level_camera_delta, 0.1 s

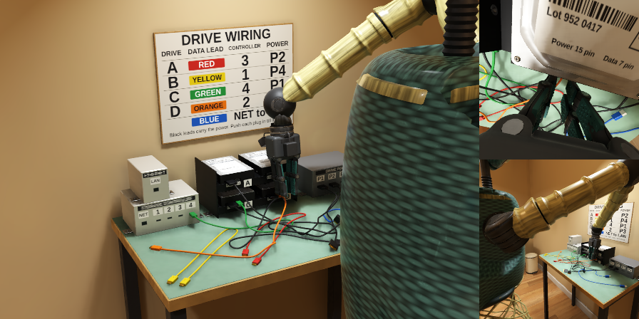R 109 549 1466, 6 99 -13, 90 0 44, 19. Base. Camera 619, -1 30 95, 100 3 0

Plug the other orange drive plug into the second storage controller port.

R500496497 B500500500
